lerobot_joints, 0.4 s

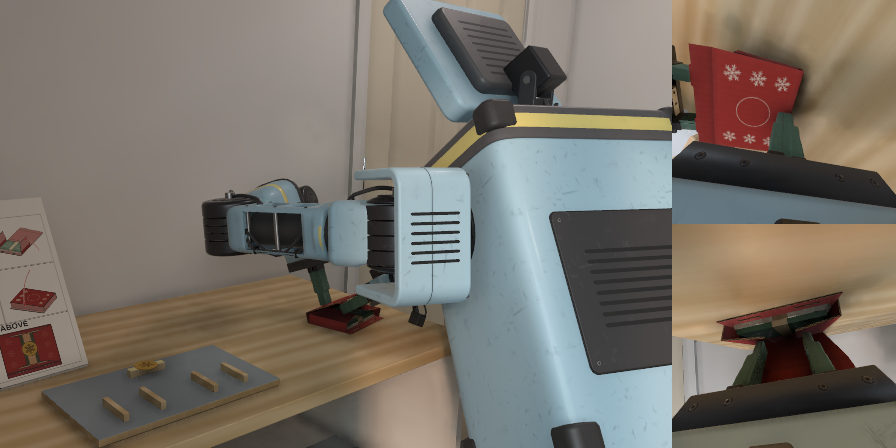R joints 113 5 -104 111 -161 70 -91, 483 139 39, 68 47 -56, -57 82 -1, 50. L joints 113 36 -85 80 105 -93 -9, 541 184 36, -29 -22 -93, 75 56 -37, 0. Torso joints 343. Base. Camera -724 651 450, 92 -35 -18, -35 -94 4
{"right_j1.pos": 113.2, "right_j2.pos": 5.4, "right_j3.pos": -103.9, "right_j4.pos": 110.8, "right_j5.pos": -160.6, "right_j6.pos": 70.2, "right_j7.pos": -90.9, "right_grip.pos": 46, "left_j1.pos": 113.2, "left_j2.pos": 35.7, "left_j3.pos": -84.6, "left_j4.pos": 79.8, "left_j5.pos": 104.7, "left_j6.pos": -92.7, "left_j7.pos": -9.0, "left_grip.pos": 0, "t1.pos": 342.6, "forward.pos": 0.0, "left.pos": 0.0, "turn_left.pos": 0.0}

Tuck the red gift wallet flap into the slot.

{"right_j1.pos": 117.5, "right_j2.pos": 7.0, "right_j3.pos": -99.8, "right_j4.pos": 118.4, "right_j5.pos": -140.4, "right_j6.pos": 76.7, "right_j7.pos": -95.0, "right_grip.pos": 46, "left_j1.pos": 114.8, "left_j2.pos": 37.1, "left_j3.pos": -87.7, "left_j4.pos": 90.7, "left_j5.pos": 93.8, "left_j6.pos": -88.5, "left_j7.pos": 0.2, "left_grip.pos": 0, "t1.pos": 342.4, "forward.pos": 0.0, "left.pos": -0.1, "turn_left.pos": 0.0}
